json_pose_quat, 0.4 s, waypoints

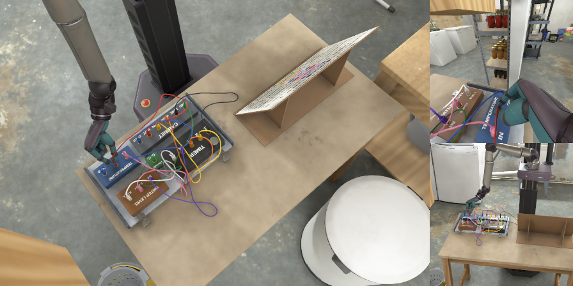R 385 -472 65, 62 0 -78, 1 -100 1, 0, tips 17 37 124, 17 53 125, 6 45 63, -10 43 56, -22 42 51. Base. Camera 930 -433 1149, -33 21 -92, 63 77 -5
{"arm": {"position": [0.385, -0.472, 0.065], "rotation": [0.003, 0.944, 0.007, 0.329], "gripper": 0.000, "thumb": [0.017, 0.037, 0.124], "index": [0.017, 0.053, 0.125], "middle": [0.006, 0.045, 0.063], "ring": [-0.010, 0.043, 0.056], "little": [-0.022, 0.042, 0.051]}, "base": [0.000, 0.000, 0.000]}

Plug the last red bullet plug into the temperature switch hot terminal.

{"arm": {"position": [0.384, -0.470, 0.054], "rotation": [-0.004, 0.946, 0.006, 0.323], "thumb": [0.016, 0.049, 0.120], "index": [0.018, 0.042, 0.121], "ring": [-0.011, 0.043, 0.055], "little": [-0.021, 0.041, 0.051]}}
